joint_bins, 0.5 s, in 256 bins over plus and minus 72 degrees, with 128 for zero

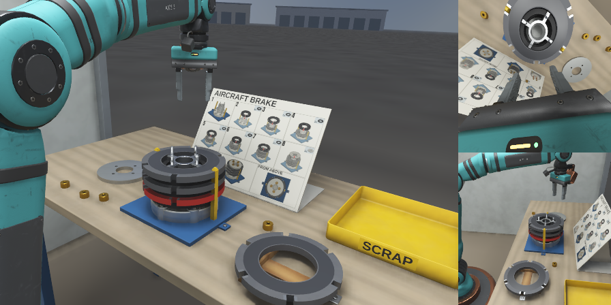R joints 6 7 78 0 95 -26, 717 -64 297, 0 0 -100, -35 94 0, 60. Camera -147 -336 482, 92 18 -35, 21 -98 4

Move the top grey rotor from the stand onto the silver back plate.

138 123 150 128 111 118 138
